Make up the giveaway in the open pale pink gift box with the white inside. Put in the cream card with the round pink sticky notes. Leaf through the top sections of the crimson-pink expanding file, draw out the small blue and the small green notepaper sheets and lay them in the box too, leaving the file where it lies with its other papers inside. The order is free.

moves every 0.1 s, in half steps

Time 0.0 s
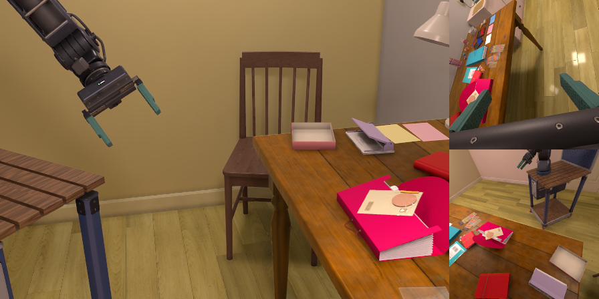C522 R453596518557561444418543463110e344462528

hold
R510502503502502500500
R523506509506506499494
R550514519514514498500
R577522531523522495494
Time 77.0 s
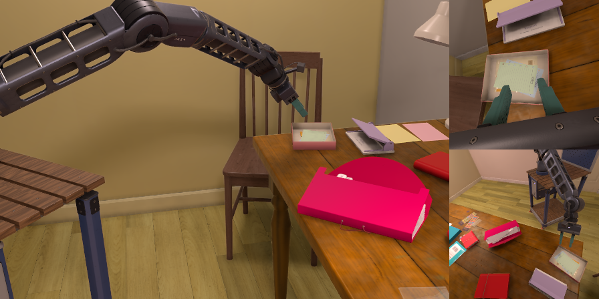C522 R562642672556580520509518402042e451550576

R494490380549556541500
R494490380547560539500
R495492378543564538500e513458389
R495490376541566536500
R497494372540568536500
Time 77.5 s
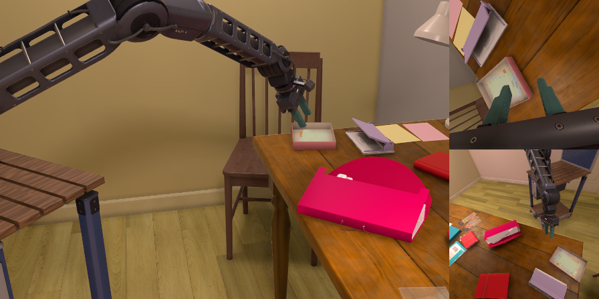C522 R560640645544586526457546422042e454539551

R495492374538568535500
R497494374537568537500
R497492376540566536500
R497498376541566536500
R495500378541564536500
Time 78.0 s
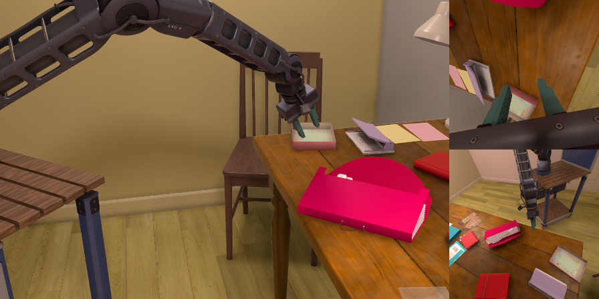C522 R559639620536588532418546465042e453531529

R496504380543564536500
R498506381544564534500
R498506381546564533500
R498508381546562533500
R501510387544560532500
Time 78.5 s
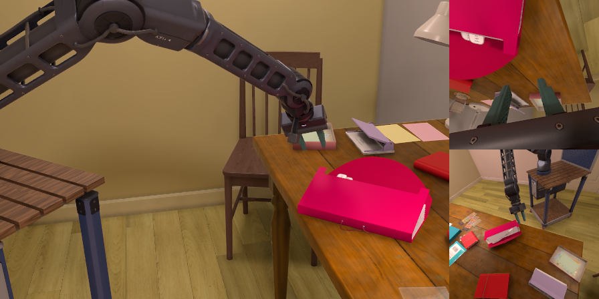C522 R559640591533583546406522528042e450530504

R504514400540556530500
R508520430533544523500
R512528459524530515500
R512532489513516510500
R512526504
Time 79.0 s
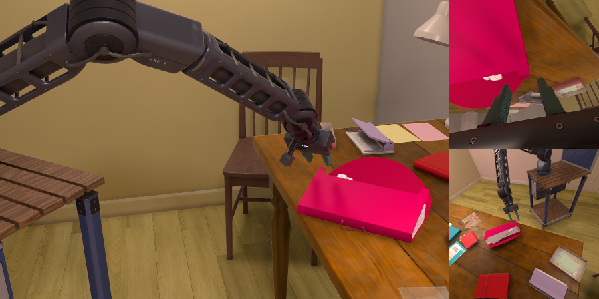C522 R561645580535577553416500554042e450536489

R507514509
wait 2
R500500500
hold
R500502500
R503506505
R507514511
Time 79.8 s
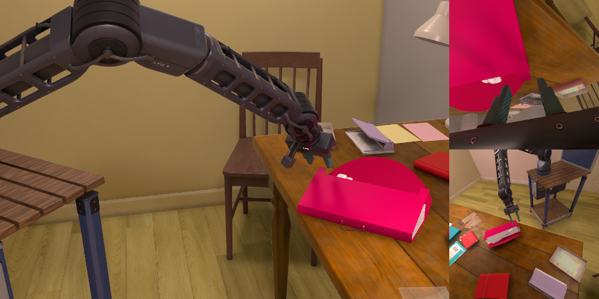C522 R561647581535577553416500555042e451538490

R510522517
R513530522
R513532524
R513532522
R510524516
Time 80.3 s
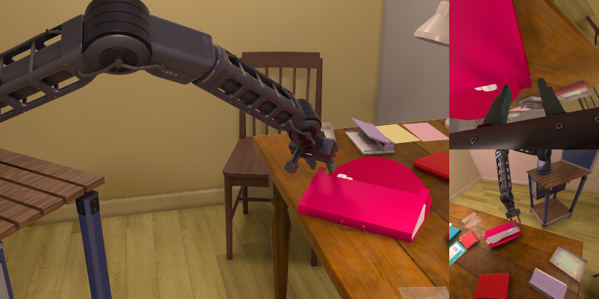C522 R564652585534577553416500554042e455543494

R509516511
R503508506
hold
hold
R500500500500500500497
R500500500500500500496
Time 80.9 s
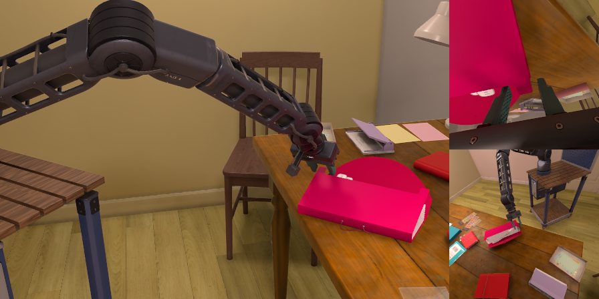C522 R565655587535577553416500554042e456545495

hold
hold
R500498500500500500497
hold
R500500500500500500497
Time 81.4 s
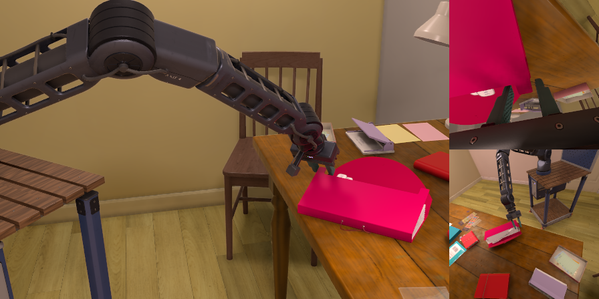C522 R565655587534577553416500554035e456545495

R500500500
R500500500500500500497
hold
R500500500500500500497
hold
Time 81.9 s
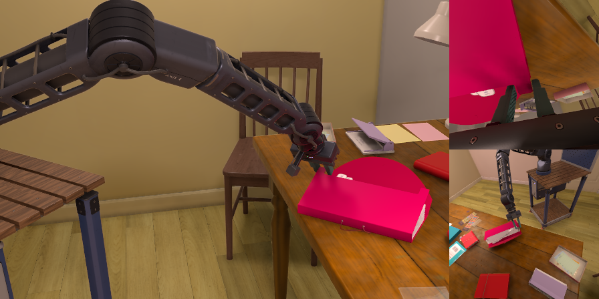C522 R565655587534577553416500554026e456545495

R500500500500500500497
hold
R500498500500500500497
hold
R500500500500500500497
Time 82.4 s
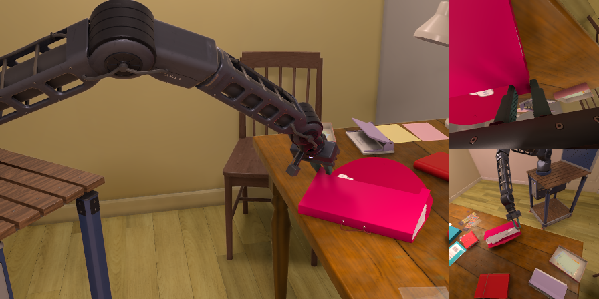C522 R565655587534578553416500555020e456545495

R500500500
hold
R500500500500500498496
R500500500500500498508
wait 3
R500500500500500500500
hold
hold
R502500500
R504500503500502500500
R510500503500506500500
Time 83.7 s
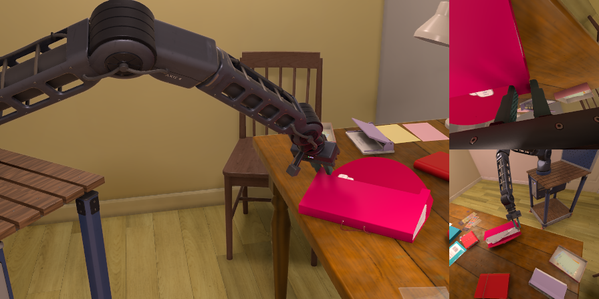C522 R565655587535577553417500555020e456545496

R513498506500510500500
R517500506500512500500
R519500509500514500500
R523500509500518500500
R527500508500520500500
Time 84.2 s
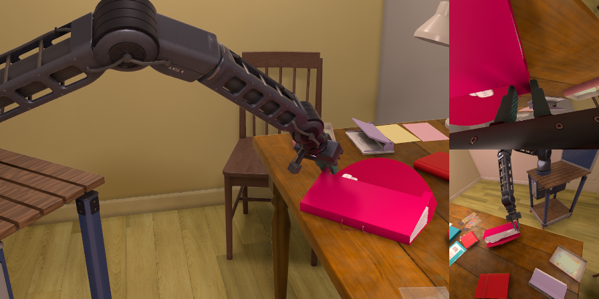C522 R570655588540577549423500564020e456543502

R529498512500520498500
R531498508500522498500
R531498508500522500500
R531500508500522500500
R533500507500522500500
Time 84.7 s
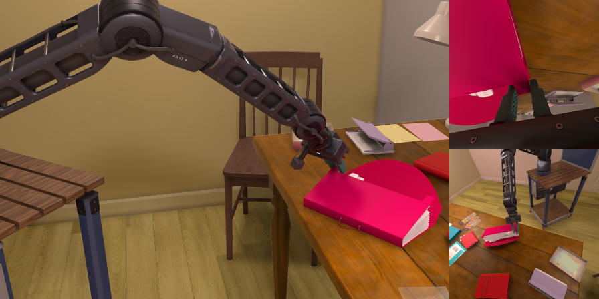C522 R576655590547577543433500574020e457541514

R534498505500524500500
R532500502498522500500
R530498500498520498500
R529498498498520498500
R527498498500518500500
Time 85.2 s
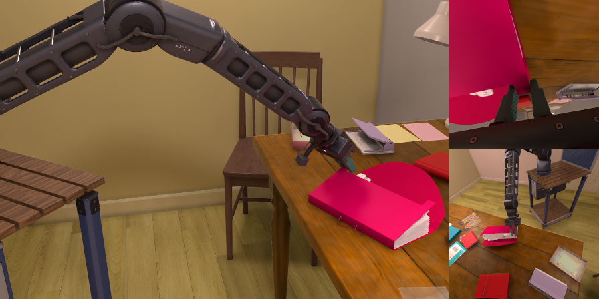C522 R583655590554577534446500584020e457539527

R523500497500516500500
R519500497500512500500
R513500496500508500500
R510500499500506500500
hold
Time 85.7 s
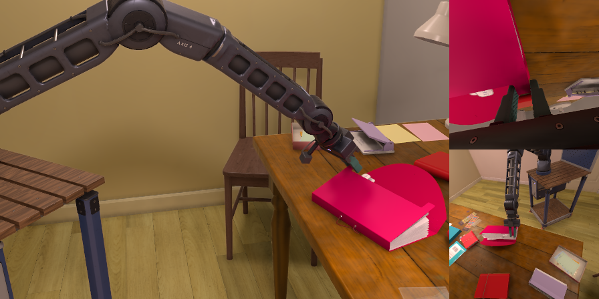C522 R587655590556577529454500589020e457540534

R502500500
hold
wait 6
R500502498500502500500
R502502498500504500500
R508504497500506502500
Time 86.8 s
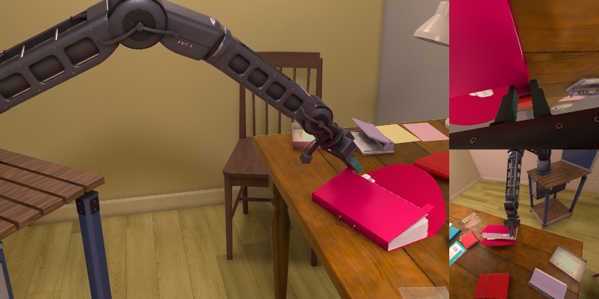C522 R587656589557577528455500589020e457540536

R515504496498508502500
R519504493497512504500
R524502489497514504500
R528502488497516504500
R530504484497518504500
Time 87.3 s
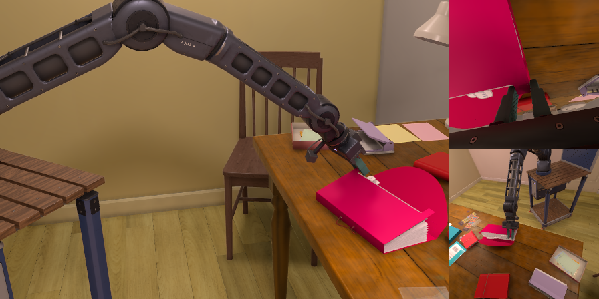C522 R592657587557579522464500593020e457543542

R533506482497520504500
R533506478497520506500
R534506476497518506500
R534506472499518504500
R532506472499518504500
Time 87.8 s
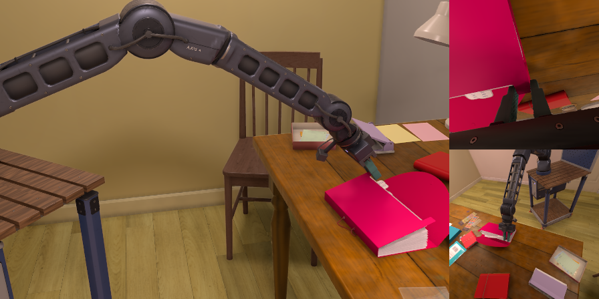C522 R599658582556582513478500597020e459549550

R530506472499516504500
R528504474497514504500
R523504477497512504500
R519502482
R512502487500506502500
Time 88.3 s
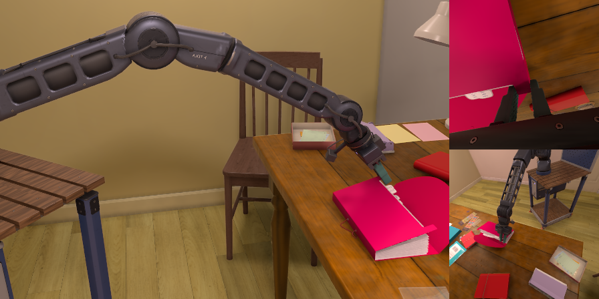C522 R604659577555583507487500599020e461556552

hold
R502500498
hold
hold
R500500500
R500500500500500500519
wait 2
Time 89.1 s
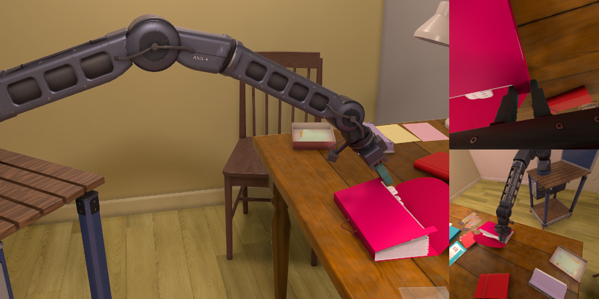C522 R605659576554584506488500599028e461558552

hold
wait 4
R500498500
R496492499
R490484499
R480470497500500498500
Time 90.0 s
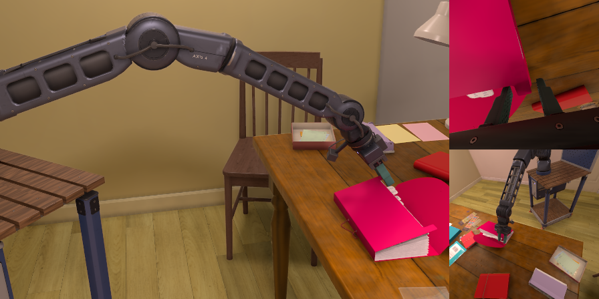C522 R604658576554584506488500599039e460556552

R468456496501500496503
R452438493501500492500
R437424491502500488506
R423414489502500484500
R415408488503500480504
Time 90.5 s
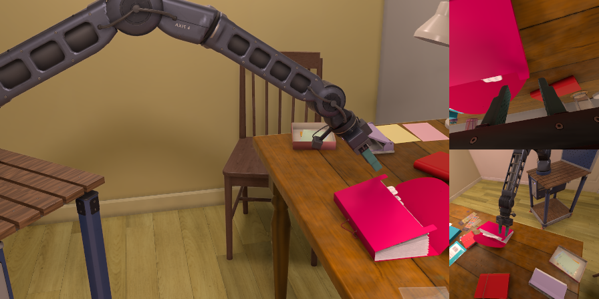C522 R595647575559580507488500599045e451535553

R413406488503500478500
R417410489503500480500
R434428493502500484500
R455450492502500488500
R476474497
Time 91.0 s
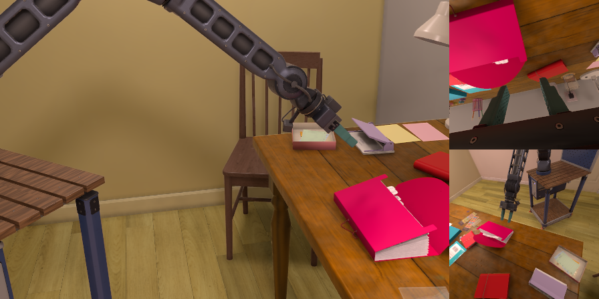C522 R577627573571570509488500599049e436512553

hold
hold
hold
R500500500
hold
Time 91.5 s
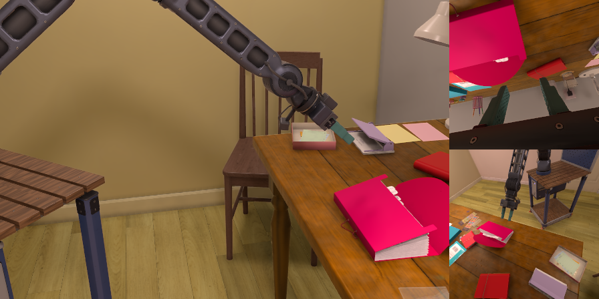C522 R576626573571569509488500599049e435511553

hold
hold
hold
hold
hold
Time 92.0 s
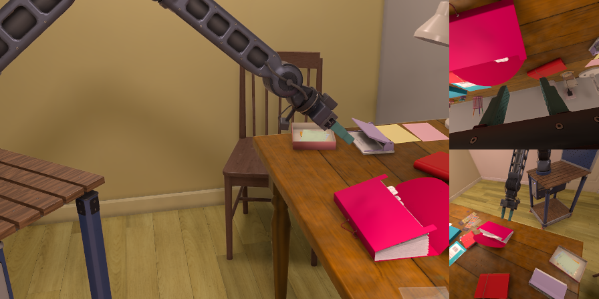C522 R576626573571569509488500599049e435511553

done
